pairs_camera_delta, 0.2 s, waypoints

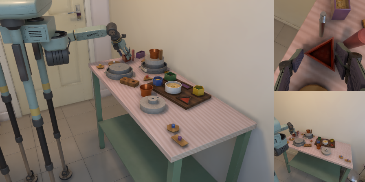R -89 -263 1742, 30 57 76, 80 28 -53, 63. Base. Camera 650, 0 -88 -48

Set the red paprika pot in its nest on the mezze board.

position x=+2 y=+4 z=+4 | base forward=+0 left=+0 turn_left=+0.0
